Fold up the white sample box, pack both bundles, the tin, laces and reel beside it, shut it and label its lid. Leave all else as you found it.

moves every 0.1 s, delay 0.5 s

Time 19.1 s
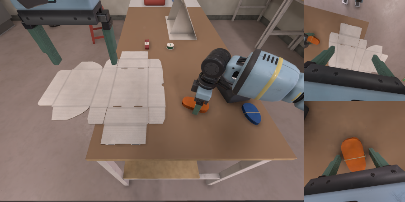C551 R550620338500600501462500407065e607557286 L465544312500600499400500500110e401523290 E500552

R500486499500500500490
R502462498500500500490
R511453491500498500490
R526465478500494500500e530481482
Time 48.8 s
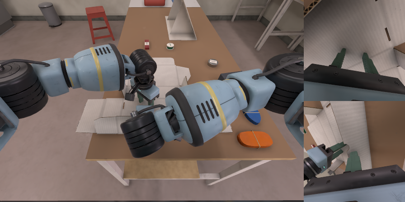C551 R497609314500577564500564423000e569549300 L494620340501600501430500571050e429551300 E500552

hold
hold
hold
hold
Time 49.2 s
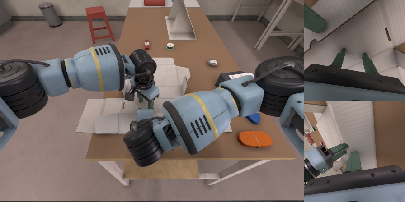C551 R497612318500570571500571430000e567550300 L494620340501600501430500571050e429551300 E500552

hold
hold
R501492492491501500500
R502477479483502501500
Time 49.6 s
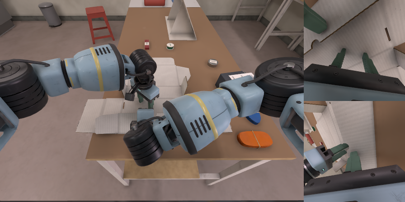C551 R497612318500570571500571430000e567550300 L494620340501600501430500571050e429551300 E500552

R507471465480506504500e512488500
R515472456479512507500e516493499
R524480456479519509500e524500498
R530490463481525510500e528497496
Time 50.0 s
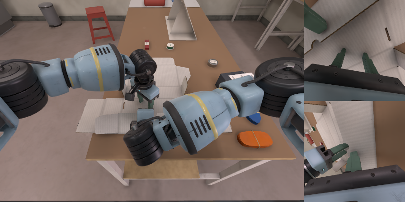C551 R497610316501574567499567426000e568549300 L494620340501600501430500571050e429551300 E500552

R535501475485530510500e534501493
R538509485488534509500e541510490
R540514489488535509500
R539514491489534508500
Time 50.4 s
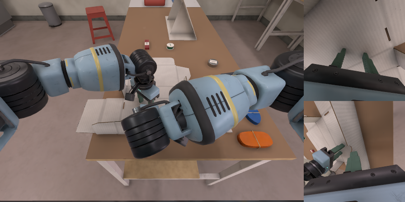C551 R501600301501589546485546412000e575547299 L494620340501600501430500571050e429551300 E500552

R539515493490534507500
R538517495490534507500
R536520501491534506500
R535523508492534503500e536510472
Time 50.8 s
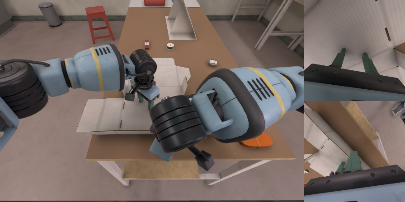C551 R516601291503597525440522423000e592550295 L494620340501600501430500571050e429551300 E500552

R533523514494530502500e529505475
R531521518495523501500e524507477
R526513524497513501500e516505483
R521506530
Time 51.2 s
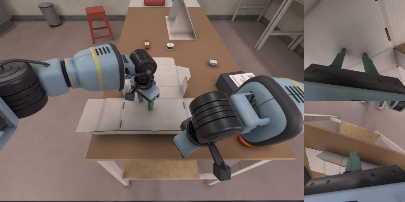C551 R535609288500600507406503467000e611557283 L494620340501600501430500571050e429551300 E500552

R513502534
R505500537
R494500537
R485500534
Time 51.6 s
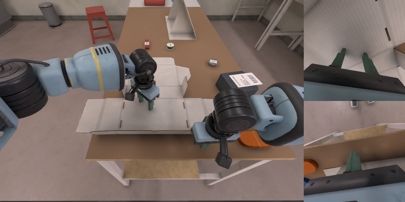C551 R548617296500600499400500501000e622560273 L494620340501600501430500571050e429551300 E500552

R476500528
R470500521
R466500513500500503500e476501517
R465500505500500507500
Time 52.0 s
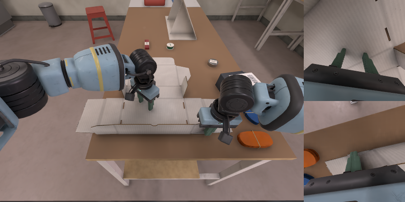C551 R550617311499600499400499501000e619560276 L494620340501600501430500571050e429551300 E500552

R467500495501500510500
R470501488501500512500
R477501484500500512500
R483501483500500510500
